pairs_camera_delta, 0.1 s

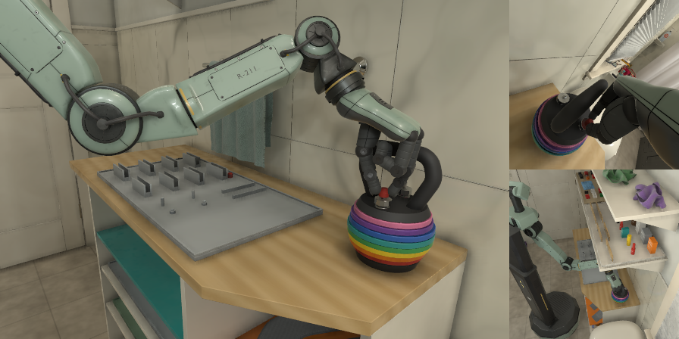R 221 27 579, 3 96 27, 87 10 -48, 2, tips 17 39 148, 22 67 150, 9 54 76, -13 52 68. Base. Camera 345, 1 -96 -29

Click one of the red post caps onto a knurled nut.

position x=+0 y=-4 z=-2 rotation rx=+0.0 ry=+0.1 rz=+0.0 grip=-1 thumb thumb_x=+8 thumb_y=+23 thumb_z=-8 index index_x=+4 index_y=-21 index_z=-9 middle middle_x=+0 middle_y=+0 middle_z=+0 ring ring_x=+0 ring_y=+0 ring_z=+0 | base forward=+0 left=+0 turn_left=+0.0
